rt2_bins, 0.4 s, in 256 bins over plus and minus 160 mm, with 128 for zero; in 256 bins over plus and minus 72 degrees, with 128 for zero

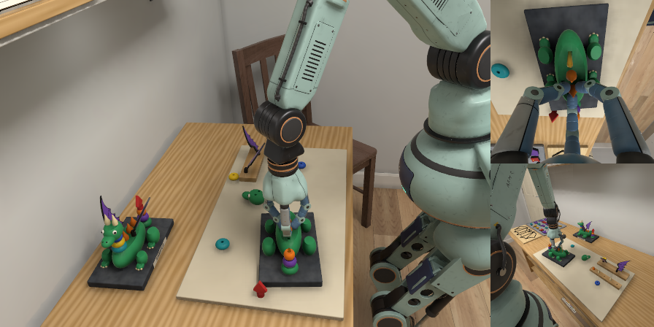R 336 271 88, -3 -1 -100, -90 43 3, 11, tips 0 -12 146, 12 7 146, -12 7 146. Base. Camera 243 934 684, 22 -81 -54, -98 -20 -8

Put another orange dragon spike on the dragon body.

0 128 128 128 128 128 128 219 128 119 130 137 134 132 119 134 131 128 128 128
